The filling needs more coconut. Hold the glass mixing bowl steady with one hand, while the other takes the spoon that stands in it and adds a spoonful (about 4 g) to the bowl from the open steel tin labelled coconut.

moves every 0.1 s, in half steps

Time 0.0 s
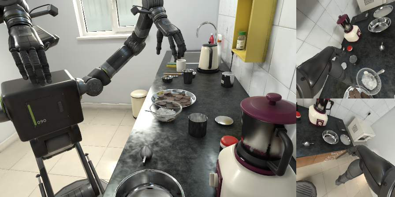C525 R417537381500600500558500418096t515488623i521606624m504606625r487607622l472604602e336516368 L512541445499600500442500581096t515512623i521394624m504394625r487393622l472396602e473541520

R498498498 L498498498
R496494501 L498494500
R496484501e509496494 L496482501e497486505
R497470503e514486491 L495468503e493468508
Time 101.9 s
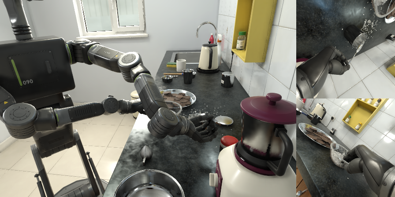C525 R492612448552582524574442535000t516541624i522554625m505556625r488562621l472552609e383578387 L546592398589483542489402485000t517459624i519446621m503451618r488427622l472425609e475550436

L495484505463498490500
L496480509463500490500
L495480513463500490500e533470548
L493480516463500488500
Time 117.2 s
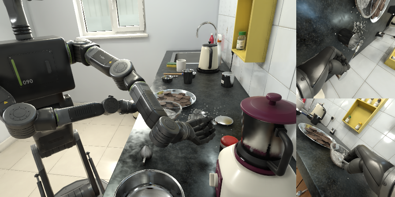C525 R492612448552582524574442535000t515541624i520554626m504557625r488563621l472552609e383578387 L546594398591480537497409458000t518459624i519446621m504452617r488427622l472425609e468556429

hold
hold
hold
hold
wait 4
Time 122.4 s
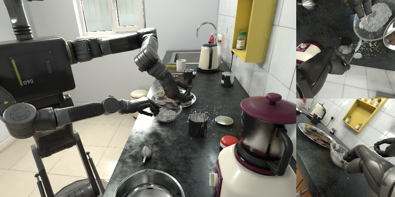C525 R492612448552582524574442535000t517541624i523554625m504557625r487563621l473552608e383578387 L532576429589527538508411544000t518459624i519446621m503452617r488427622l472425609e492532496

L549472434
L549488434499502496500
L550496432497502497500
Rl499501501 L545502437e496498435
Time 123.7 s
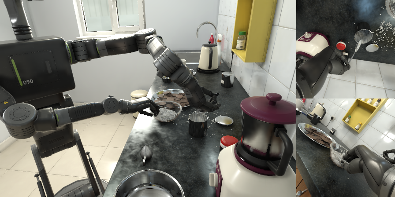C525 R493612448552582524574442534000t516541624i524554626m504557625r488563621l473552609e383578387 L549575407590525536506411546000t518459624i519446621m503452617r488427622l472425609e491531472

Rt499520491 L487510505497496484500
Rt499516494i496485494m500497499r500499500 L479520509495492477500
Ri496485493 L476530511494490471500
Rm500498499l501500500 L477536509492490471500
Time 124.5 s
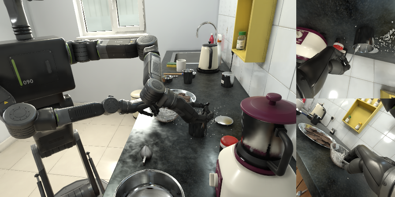C525 R492612448552582524574442535000t515541624i520554625m503557625r488563621l473552609e383578387 L544588410589502545476419553000t518459624i519446621m503452617r488427622l472425609e491539471

L493530506494496491500e499514494
L495524503e498508492
L497520503500498498500
Rl499501500 L496518501506498501500
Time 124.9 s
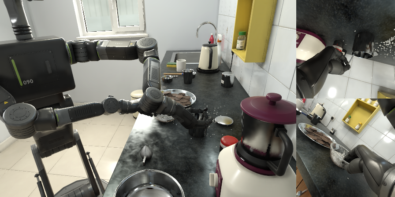C525 R492612448552582524574442535000t515541624i520554625m503557625r488563621l473552609e383578387 L543594410589500547471422555000t518459624i519446621m503452617r488427622l472425609e491541470

L498514500515500503500
L498510498521500504500
L496510499524500505500
L496510499522500505500
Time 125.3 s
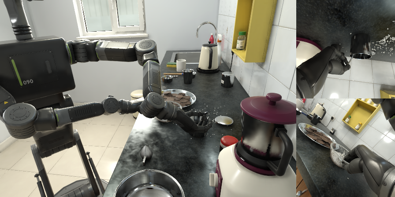C525 R493612448552582524574442535000t514541624i520554625m503557625r488563621l472553609e383578387 L543597410588495546473413542000t518459624i519446621m503452617r488427622l472425609e490543465

L496510499522500505500
L496508501522500505500
L494510501520500506500
L494508501517500504500
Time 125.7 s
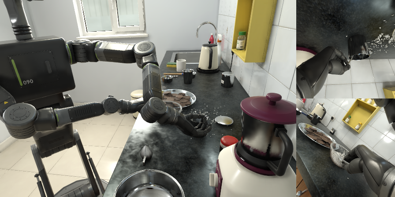C525 R493612448552582524574442535000t514541624i520554625m503557625r488563621l472553609e383578387 L542600410589492545477407529000t518459624i519446621m503452617r488427622l472425609e488544461

L494506501515500505500
L496502501513500503500
L497500503509500502500
hold
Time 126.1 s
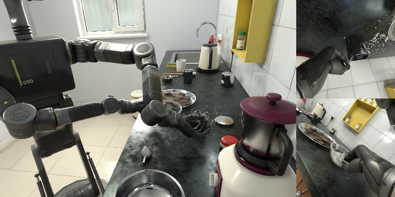C525 R493612448552582524574442535000t514541624i520554625m503557625r488563621l472553609e383578387 L542601410589491545479404521000t518459624i519446621m503452617r488427622l472425609e488545458

L496496501502500500500
hold
hold
hold
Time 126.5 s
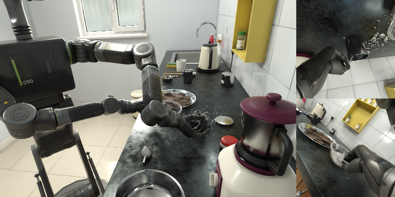C525 R493612448552582524574442535000t514541624i520554625m503557625r488563621l472553609e383578387 L542601410589490545479404520000t518459624i519446621m503452617r488427622l472425609e488545458

hold
hold
hold
hold
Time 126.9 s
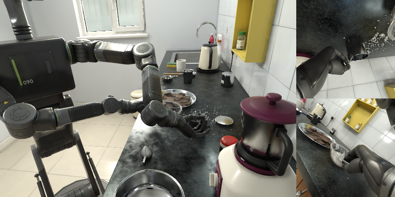C525 R493612448552582524574442535000t514541624i520554625m503557625r488563621l472553609e383578387 L542601410589490545479404520000t518459624i519446621m503452617r488427622l472425609e488545458

hold
hold
hold
hold
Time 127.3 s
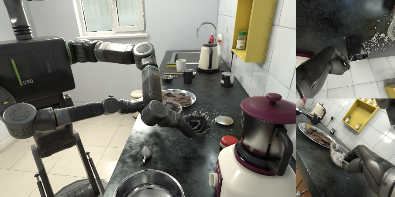C525 R493612448552582524574442535000t514541624i520554625m503557625r488563621l472553609e383578387 L542601410589490545479404520000t518459624i519446621m503452617r488427622l472425609e488545458

hold
hold
hold
hold
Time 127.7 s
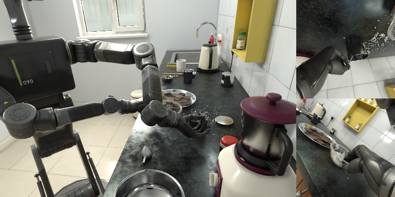C525 R493612448552582524574442535000t514541624i520554625m503557625r488563621l472553609e383578387 L542601410589490545479404520000t518459624i519446621m503452617r488427622l472425609e488545458

hold
hold
hold
hold
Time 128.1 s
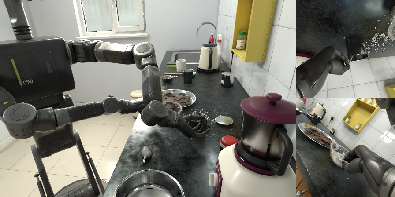C525 R493612448552582524574442535000t514541624i520554625m503557625r488563621l472553609e383578387 L542601410589490545479404520000t518459624i519446621m503452617r488427622l472425609e488545458

hold
hold
hold
hold
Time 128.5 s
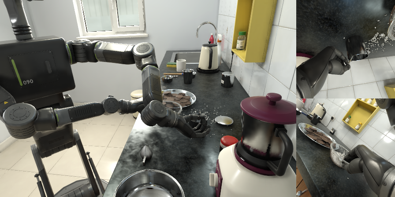C525 R493612448552582524574442535000t514541624i520554625m503557625r488563621l472553609e383578387 L542601410589490545479404520000t518459624i519446621m503452617r488427622l472425609e488545458

hold
Rt502516494i500486494m501497499r499499500
hold
hold
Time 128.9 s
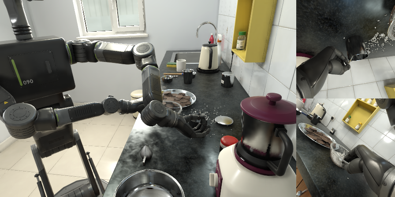C525 R492612448552582524574442535000t515541624i520554625m504557625r487563622l472553609e383578387 L542601410589490545479404520000t518459624i519446621m503452617r488427622l472425609e488545458

hold
hold
hold
hold
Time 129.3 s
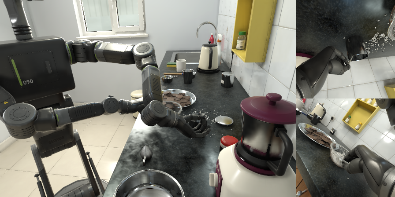C525 R492612448552582524574442535000t515541624i519554625m504557625r487563622l472553609e383578387 L542601410589490545479404520000t518459624i519446621m503452617r488427622l472425609e488545458

hold
hold
hold
hold
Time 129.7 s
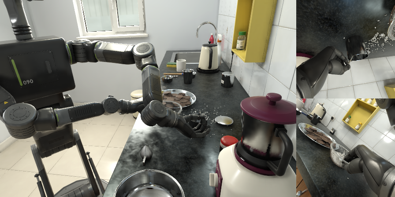C525 R492612448552582524574442535000t515541624i519554625m504557625r487563622l472553609e383578387 L542601410589490545479404520000t518459624i519446621m503452617r488427622l472425609e488545458

hold
hold
hold
L497498503502500500500
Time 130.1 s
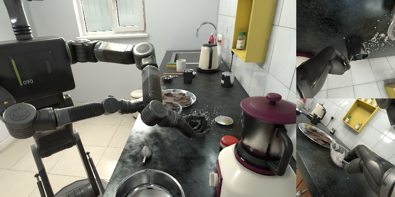C525 R492612448552582524574442535000t515541624i519554625m504557625r487563622l472553609e383578387 L542601410589490545479404520000t518459624i519446621m503452617r488427622l472425609e488545458

L497498503504498501500
L496498501506498501500
Rm500496498r500498499l501500500 L497496495509500502500
L498494492513500503500
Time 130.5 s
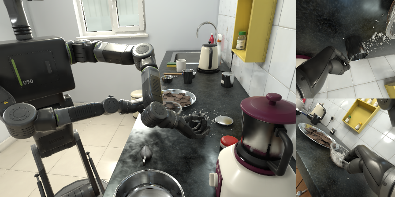C525 R493612448552582524574442535000t515541624i519554625m504557625r487563621l472553609e383578387 L542601410589489545480403515000t518459624i519446621m503452617r488427622l472425609e487546457

L500492490517500504500
L501492487522500505500
L501494485526500507500
L500496484530500506500
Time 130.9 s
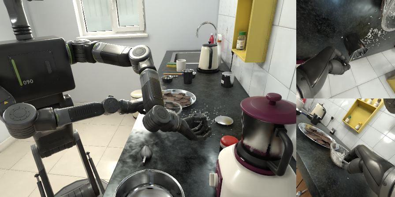C525 R493612448552582524574442535000t515541624i519554625m504557625r487563621l473553609e383578387 L543600407589485542485401499000t518459624i519445621m504452617r488427622l472425609e484547451

L500498484532500507500
L500498484532500507500t498492496m501505498
L501500485533500509500t497488493m502507497
L499500486532500507500t495485491m502508497
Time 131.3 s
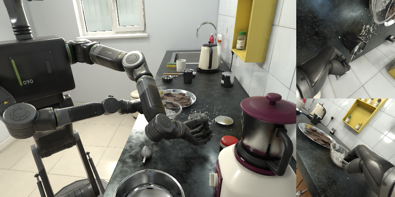C525 R493612448552582524574442535000t515541624i519554625m504557625r487563621l473553609e383578387 L544600403590481539491404475000t518461624i519447620m504455617r488427622l472425609e478551441

L499494488528500506500t494479489m502508496
Rt503516494r500499500l499500500 L499490488524500505500t495471484m502508495
L502486489519500504500t493471485m502508494
L500484490517500504500
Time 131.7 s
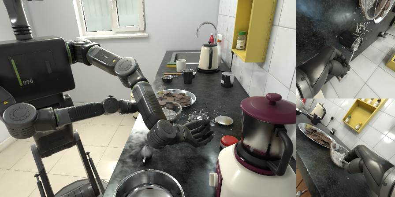C525 R493612448552582524574442535000t515541624i519554625m504557625r487563622l472552609e383578387 L545599401591478535494409460000t517461623i519447620m504454618r488427622l472425609e472555434

L498480492515500505500
L496478493513500503500
L497480495509500502500
L497484497506500501500
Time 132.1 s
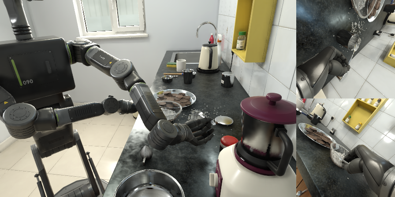C525 R493612448552582524574442535000t515541624i519554625m504557625r487563622l472552609e383578387 L545595399592478534497412452000t517461623i519447620m504454618r488427622l472425609e468556430

hold
hold
hold
hold
